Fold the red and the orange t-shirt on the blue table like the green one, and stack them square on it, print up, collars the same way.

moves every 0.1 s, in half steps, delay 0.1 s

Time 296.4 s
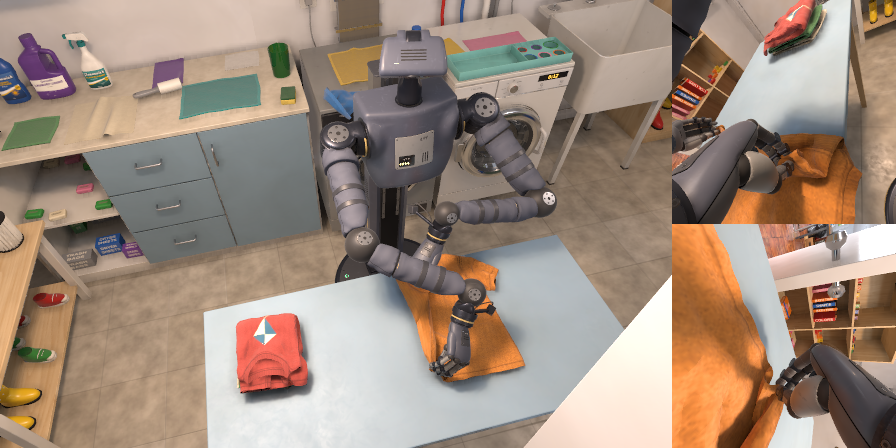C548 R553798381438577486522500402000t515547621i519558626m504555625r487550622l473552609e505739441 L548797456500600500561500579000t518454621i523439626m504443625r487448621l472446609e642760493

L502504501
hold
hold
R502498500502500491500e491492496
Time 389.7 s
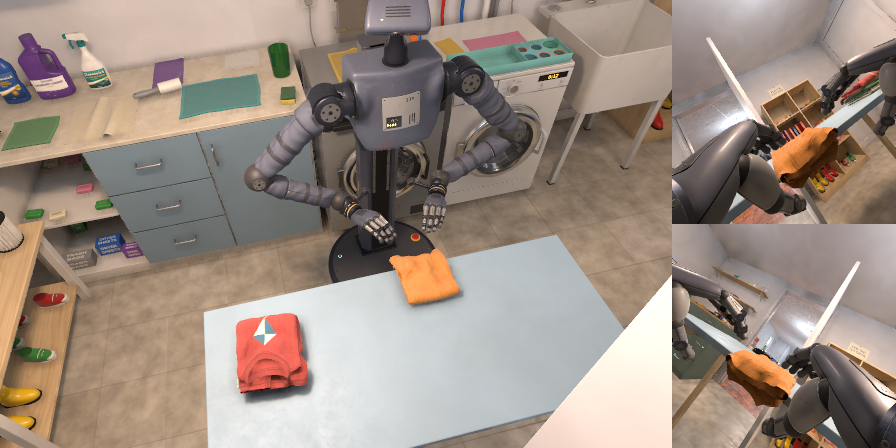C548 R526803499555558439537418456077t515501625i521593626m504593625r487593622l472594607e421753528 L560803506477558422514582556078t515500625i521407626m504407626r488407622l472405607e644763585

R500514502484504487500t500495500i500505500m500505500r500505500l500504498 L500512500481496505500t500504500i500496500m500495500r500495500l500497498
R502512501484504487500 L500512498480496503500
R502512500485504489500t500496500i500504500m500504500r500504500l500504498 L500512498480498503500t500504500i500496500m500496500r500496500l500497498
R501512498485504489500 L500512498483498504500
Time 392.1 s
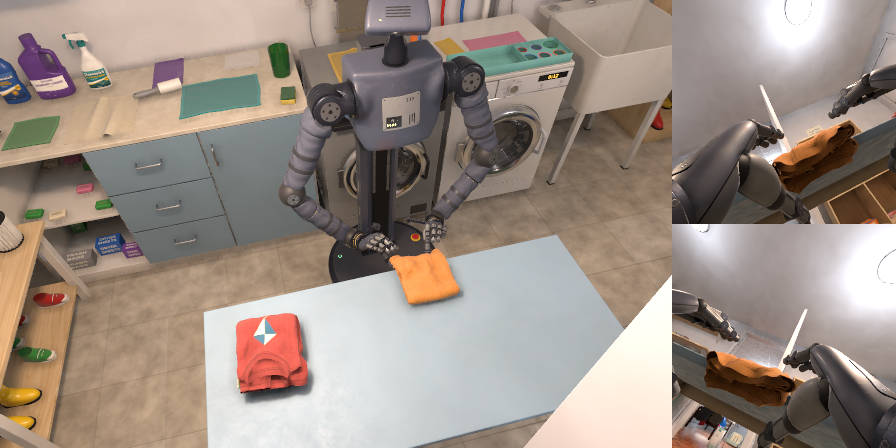C548 R530813486561511422507401491096t515489623i521601626m504605626r487605622l472604603e447773528 L562814493479512403502599512096t514511623i521396625m503395625r487394622l472396603e622777570

R506502476 L504502476498500500500
R506502476 L504500476
R504500476500500498500 L506500476498500500500
R506500476 L506500476
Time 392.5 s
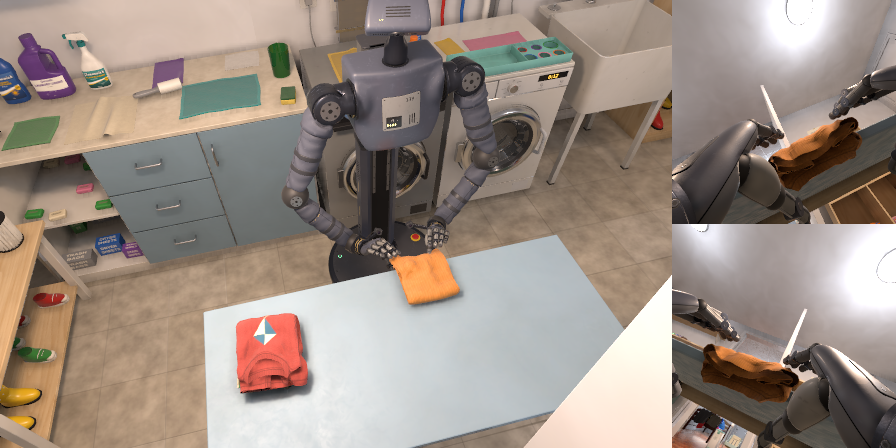C548 R532814480561510422506400492096t515489623i521601626m504605626r487605622l472604603e450774525 L563814487479510403502600510096t514511623i521396625m503395625r487394622l472396603e620777566

R506500476 L504500476
R506500476 L504500476
R504500476498500500500 L507500478
R505500478 L507500478
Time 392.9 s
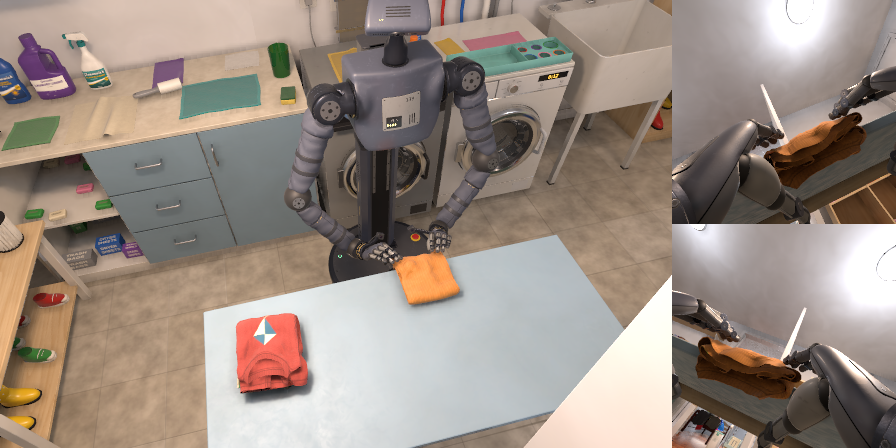C548 R533814475561509422506400493096t515489623i521601626m504605626r487605622l472604603e452774523 L564814482479509403502600509096t514511623i521396625m503395625r487394622l472396603e619777563

R505500480 L505500478498500500500
R503500481 L503500481
R503500481 L504498483
R504498483 L504498484
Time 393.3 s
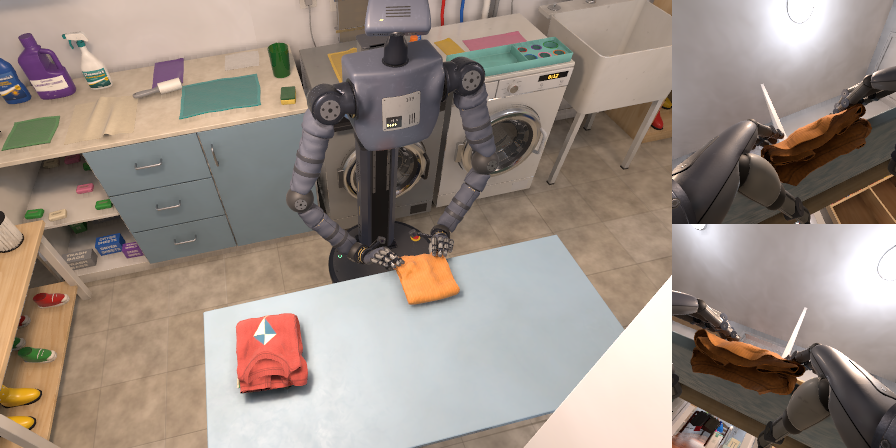C548 R534814471561509422506400493096t515489623i521601626m504605626r487605622l472604603e454774522 L565814478479508403501600508096t514511623i521396625m503395625r487394622l472396603e618777561

R505498486 L504498484
R503498487 L503498487
R503498487 L501498487
R501496489 L501498489
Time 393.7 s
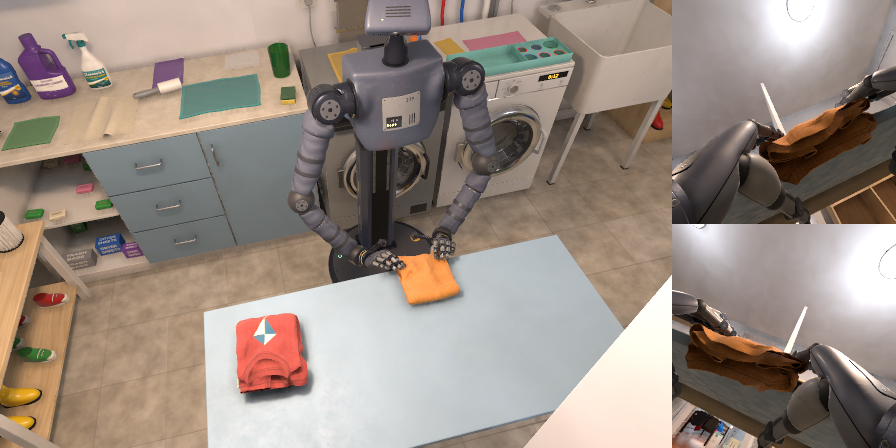C548 R535813468561509422506400493096t515489623i521601626m504605626r487605622l472604603e455773520 L566813475479509403501600508096t514511623i521396625m503395625r487394622l472396603e617777559

R502498493 L502498493
hold
R500500500
hold
hold
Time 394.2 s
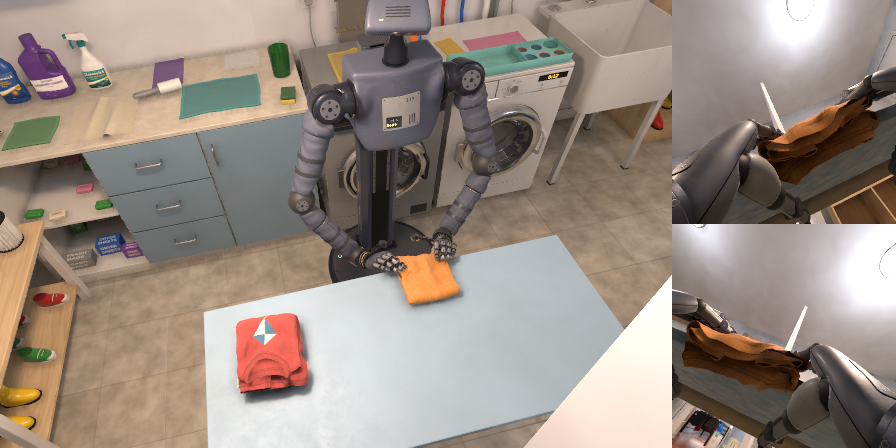C548 R535813467561509422506400493096t515489623i521601626m504605626r487605622l472604603e455773519 L566813474479509403502600508096t514511623i521396625m503395625r487394622l472396603e617776558

hold
R500492502 L500494500r500501500
R500486502i500503499r500498500l500498501 L500486500i500501500r500502500l500501501
R500486500t500504501i500501500m500499500r500494500l500496502 L500484500t501495502i500503501m501501500
R500488500t500502501m500498500r500498500l500499501 L500486500t501497501i500501500m501502500r500502500
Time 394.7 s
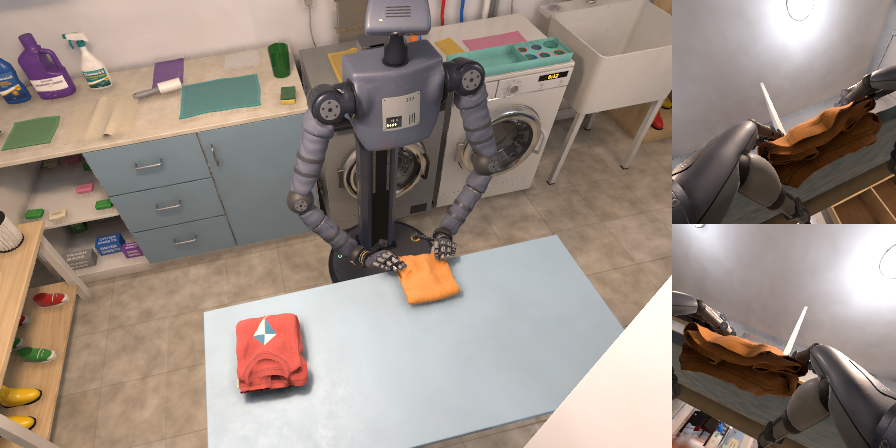C548 R535812467561509422506400493096t515489623i521601626m504605626r487605622l472603603e454773519 L566812474479509403502600508096t514511623i521397625m503395625r487395622l472396603e619776558

R500488500t500505502i500498501m500497500r500495500l500496502 L500488500t500495501i500501500m500502500
R498490500t500502500i500499500m500497500r500500499l500501500 L500490502t500499500i500499500m500503500r500503500l500501501
R499492502t500504501m501500500l500500501 L499494504t500497501i500497499m500501500r500505500l500503501
R499496504t500502500m500497500r500499500 L499496504t500491502i500499500m500502500l500503502
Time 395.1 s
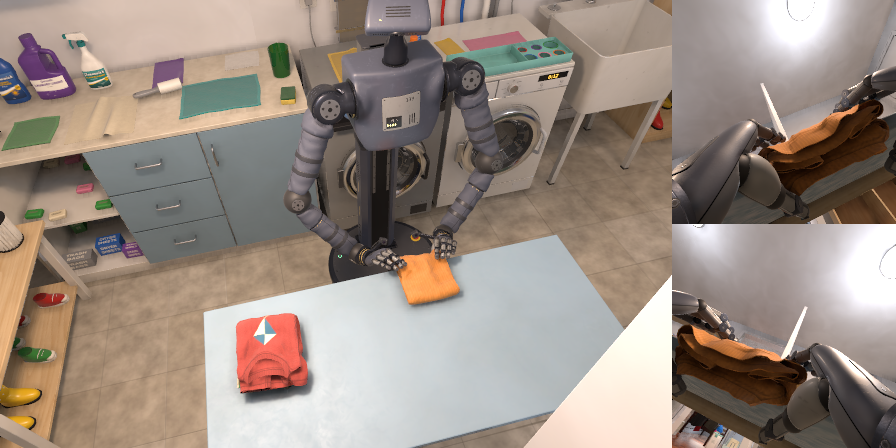C548 R535809467561509422506400493091t515494625i521599626m504602625r487599622l472600605e452772519 L566809474479509403502600508091t515506625i521403627m504397625r488398622l472399604e621775559

R498498507i500502499m500496500l500498501 L498496507502500500500t500498500i500499499m500504500r500502500l500501500
R498496509502500500500t500503500r500495500l500496502 L498496509t500499499m500505500r500503500l500502501
R499496511502500501500m500496500 L498498509502500500500i500501499m500505500l500499500
R498496509t500503500i500500498m500495500r500496500l500497501 L498498509502500500500t500499499i500503499m500505500r500504500l500503502
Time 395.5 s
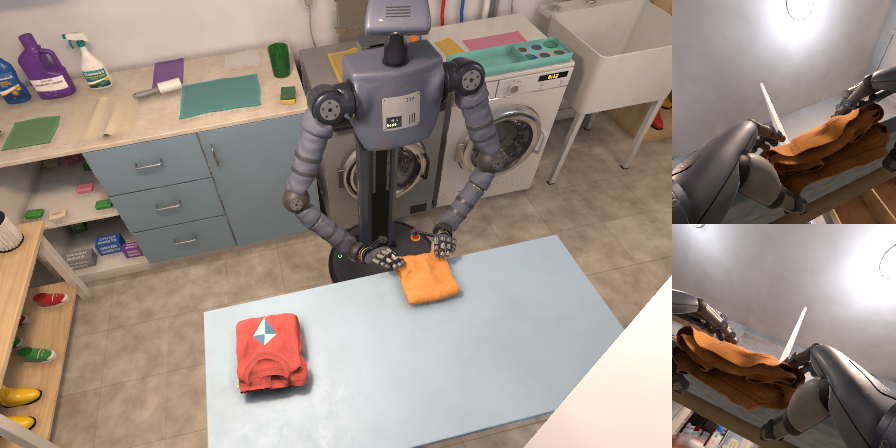C548 R534808468561510422506400492085t515497625i521595627m504598625r487598621l472598606e450771519 L566808475479510403502600509086t515502625i521402626m504402625r488402622l473402605e622775560

R498498509i500498498 L498498509502500500500t500497500i500504500m500504500r500503500l499500500
R498498509502500501500i500505499m500499500l500499500 L498496509502500500500t500495500i500504500m500505500r500505500l500503501
R498496509t500513501i500500501m500496500r500498500l500499501 L498496509502500500500t500498500i500501500m500501500r500505500l500506502
R498496507502500501500t500503500i500495500m500495500r500495500l500496502 L498496509502500500500t500492501i500504501m500502500r500505500
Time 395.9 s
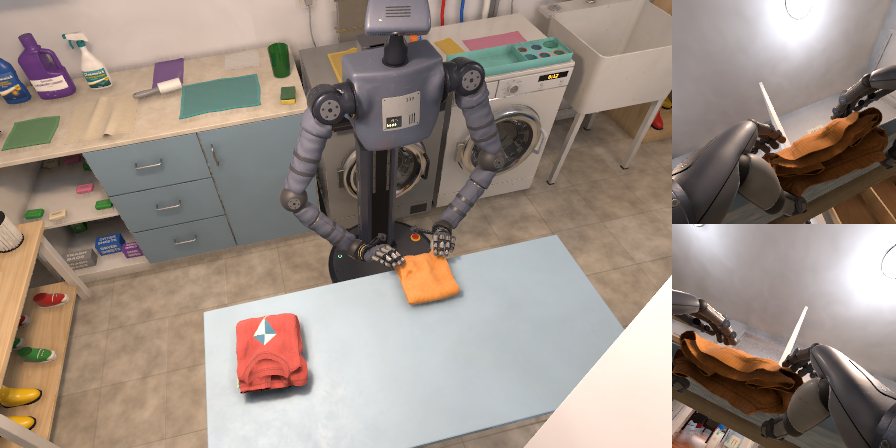C548 R534808470561511422507401491080t515500625i521596626m504594625r487594621l472594607e448771520 L565808477479511403502599511078t515500625i521406626m504407625r488407622l472405607e624775562

R500498506t500501499i500493499r500495500 L498498507502500500500t500498500i500503500m500503500
R500498506502500501500t500498499i500497498m500495500r500495500l500494502 L500498506502500500500t500497500i500504500m500505500r500504500l499501500
R500498506t500501500i500495499m500496500r500496500 L500498506502500500500t500499499m500505500
R498498507t500504500m500495500r500495500l500496500 L500498506502500500500t500497500i500503500m500505500r500504500l499500499
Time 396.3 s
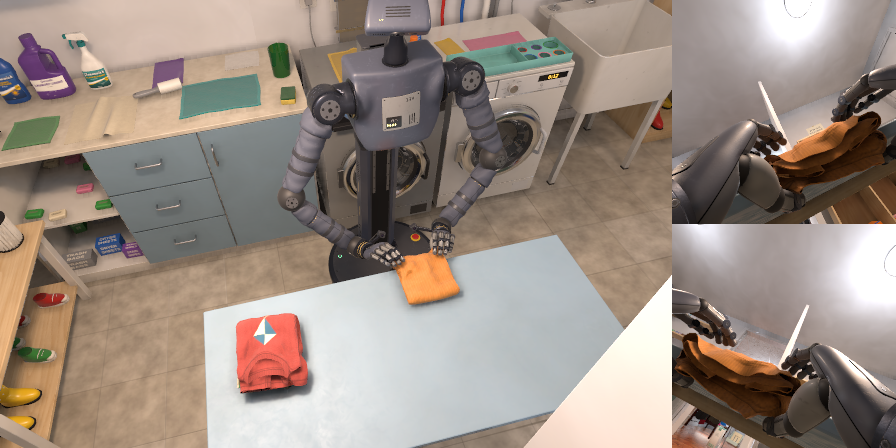C548 R534807472561513422508401489070t515504625i521591626m504588625r487589621l472590609e447770520 L565807479479513403502599512070t515495625i521410626m504411625r488412622l473414610e625775563

R499498504500500502500i500497500m500496500r500496500l500497500 L499498504502500500500t500496500i500504500m500505500r500503500l499499499
R499498504t500506500i500497500m500495500r500495500l500497499 L499498502502500500500t500495500i500507500m500505500r500505500l499498499
R499498502502500501500t500503500i500497500r500496500l500497500 L499498502502500500500i500503500m500504500l499497498
R499498502t500503500i500493500m500495500r500495500l500496500 L499498504502500500500t500496500i500504500m500505500r500505500l499492498
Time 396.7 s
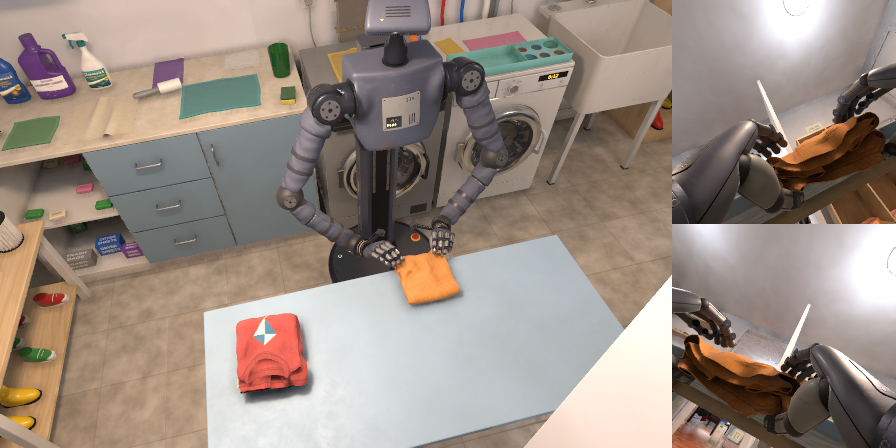C548 R533807473561514422509401489061t515508625i521586626m504583626r487583621l472584609e446770521 L565807480479514403503599514060t515491625i521415626m504417625r488417622l473418611e626774564

R501498504t500503500i500496500r500496500 L499498504502500500500t500496500i500504500
R501498504502500501500t500507500i500496500m500495500r500495500l500495500 L499498502502500500500t500496500i500504500m500505500r500505500
Rt500504500i500495500m500496500 L500500502502500500500t500496500i500505500m500504500
R499498502t500504500i500495500m500495500r500495500l500496500 L500500502502500500500t500496500i500505500m500505500r500505500
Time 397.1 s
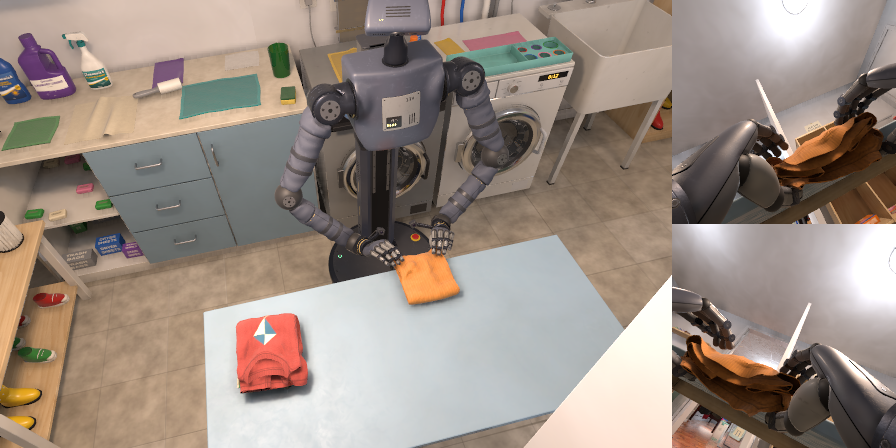C548 R533807473561516422510401487050t515513625i521580626m504577626r488578621l472580609e444769521 L564807480479516403503599516050t515486625i521420626m504423625r488422622l472410609e627774565

Rt500504500i500494500l500496500 L500498502t500496500i500505500
R499500502500500502500t500504500i500494500m500495500r500495500l500495500 L499498502t500496500i500506500m500505500r500505500
R499500502t500505500i500494500 L499500502502500500500t500496500i500506500
Rt500505500 L499500502t499496500
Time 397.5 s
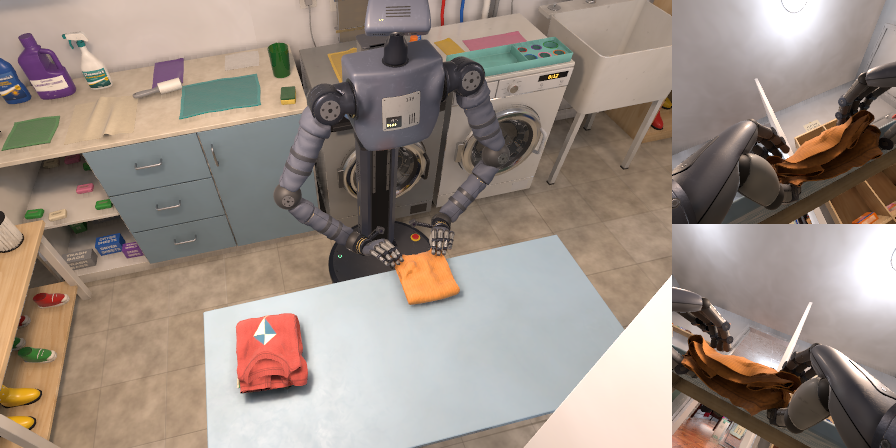C548 R533807474560517422511402487037t515519625i521572626m504571626r488571621l472573609e443769521 L564807481479517404504599517038t516481625i521427626m504429625r488429622l472410609e627774566

Rt500504499i500497499r500497500l500496500 Lt499496500
Rt501514497i500491498m500495499r500492500l500492500 Lt500496499i500504499m500502499r500504500
Rt502522494i500487497m500492498 Lt501486497i500509498m500505499r500507500
Rt502520494i500489497 Lt502477493i500514496m500508498r500507500l501501500
